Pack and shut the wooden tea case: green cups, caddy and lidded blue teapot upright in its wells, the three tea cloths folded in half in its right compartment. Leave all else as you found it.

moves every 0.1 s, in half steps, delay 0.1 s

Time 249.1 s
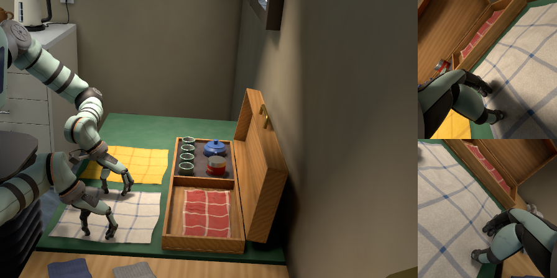C523 R444674489501600500600499498035t512514604i518561605m503562605e385633423 L445674541501600500400501501035t513485605i518439605m504435606e408634615

Rt500499500i500496500m500495500 Lt500495500i500505500
R500500500i500496500m500495500 Lt500495500i500505500m500499500
Ri500495500m500495500 Lt500494500i500505500
Rm500495500 Li500505500
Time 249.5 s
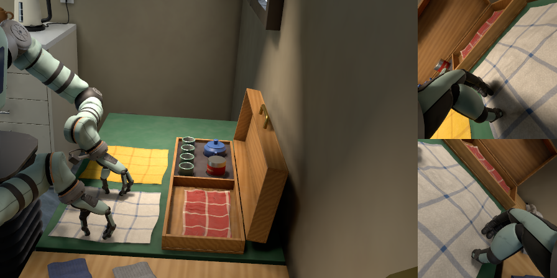C523 R444674489502600500600498498030t512514604i518556605m503557605e385633423 L444674541500600500400500501030t513483605i518445605m503434605e408634615

Ri500495500m500495500 Lt500493500i500505500
R498502500i500495500m500495500 Lt500498499i500506500
Ri500495500m500494500 Li500506500
Ri500495500 Li500506500
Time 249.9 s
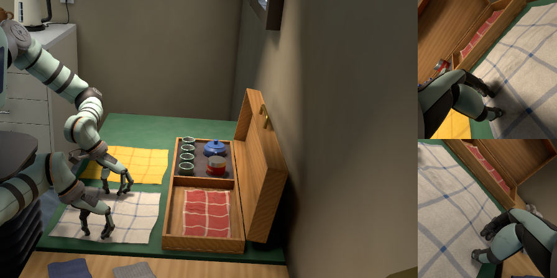C523 R444674489502600500600498498026t512514604i518550605m503554606e385633423 L444674541500600500400500501027t513482605i518451606m503434605e408634615

Ri500495500m500499499 Li500506500
R496502501i500495500 Li500507499
Ri500495500 Li500508498
Ri500494499 Li500506498m500501500
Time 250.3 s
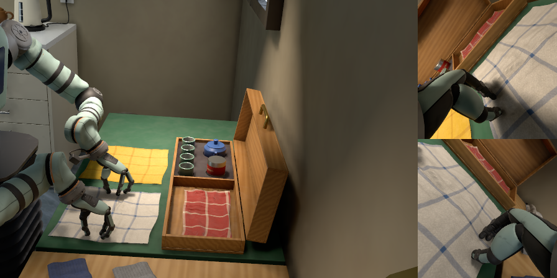C523 R444674489502600500600498498023t512514604i518546606m503553605e385633423 L445674541500600500400500501022t513480604i518456606m504435605e408634615

R498500500i500493499 Lt501490498i499509497m500504499
Ri500493498 Lt502480494i498512494m500508498
Rt500503500i500497499 Lt502474491i498515492m500510498
Rt501513498i499496498m500497499 Lt502479492i498513493m500510498
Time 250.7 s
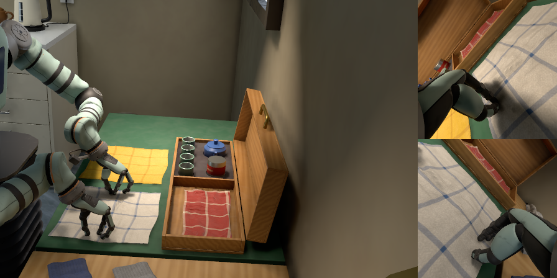C523 R444674489502600500600498498020t512514604i518539604m503553605e385633423 L445675541500600500400500501005t513470602i518464603m503441604e408634615

Rt502523495i499491495m500493497
R498496500t503530491i498486492m500491496 Lt502505503i500499501m500500502
R500496500t502524492i499488494m501492497 Lt502504503m500501502
Ri499488494m501494499 Lt502502503m500501502
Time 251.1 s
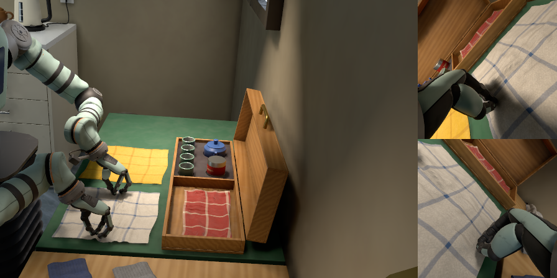C523 R444674489502600500600498498000t512530602i517535603m503545602e384633423 L445675541500600500400500501003t511470603i518462604m503446604e408634615

Lt502497501m500503501
Rt504517494i498486492m500496500 Lt502496501m500504501
Rt505518493m500495499 Lt502495500m500504500
Lt502494500m500505500
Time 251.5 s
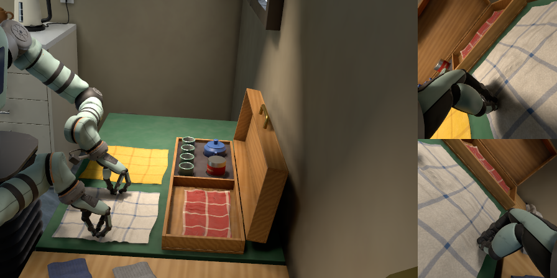C523 R444674489502600500600498498000t509534601i517533602m504542602e384633423 L445674540500600500400500501001t511469605i518462604m503448606e408634615

Rt506517493m500494498 Lt502493500m500501500
Rm500494498 Lt502492499m500499500
Lt502491499m500501500
Rm500494497 L500498502t503485494i499508496m500506498
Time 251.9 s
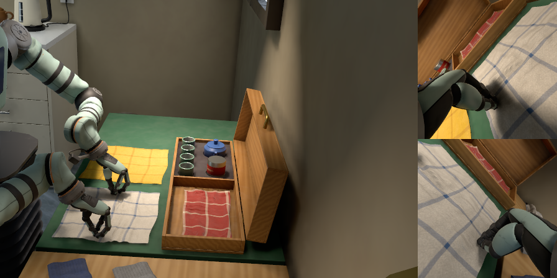C523 R444674489502600500600498498000t509535601i517533602m504541603e384633423 L444674540500600500400500501000t511467606i518461605m503449605e408634615

Rt506517492 Lt504476489i497514493m500509497
Lt505469485i496519490m501511495
Rm501494497 Lt505475487i496516491
L496496501t505478489
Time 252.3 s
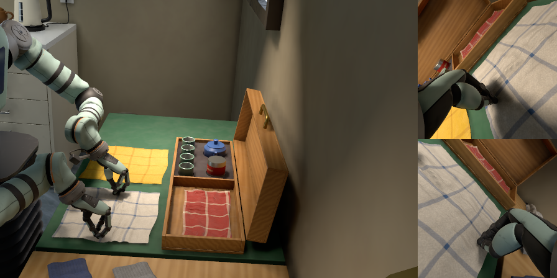C523 R444674489502600500600498498000t509535601i517533602m504541603e385633423 L445674541500600500400500501000t510456603i518464603m504453605e408634615

Lm500509496
Lt504490495i499505498m500506498
Lt503496499i500500499m499503500
Lt502502501i501497499m499501500
